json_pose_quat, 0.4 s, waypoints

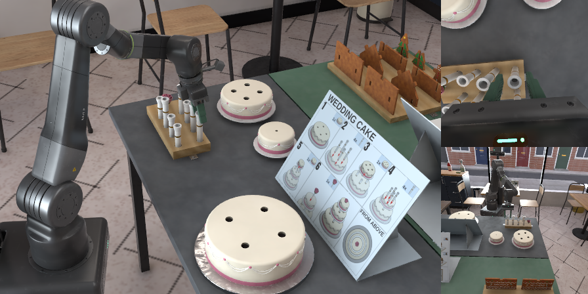R 441 370 905, 17 6 -98, 31 -95 0, 43. Base. Camera 387 -1152 1913, 6 80 -60, 100 -7 0
{"arm": {"position": [0.441, 0.370, 0.905], "rotation": [0.015, -0.984, -0.157, -0.086], "gripper": 0.043}, "base": [0.000, 0.000, 0.000]}

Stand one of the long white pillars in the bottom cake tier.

{"arm": {"rotation": [0.012, -0.984, -0.157, -0.086], "gripper": 0.019}}
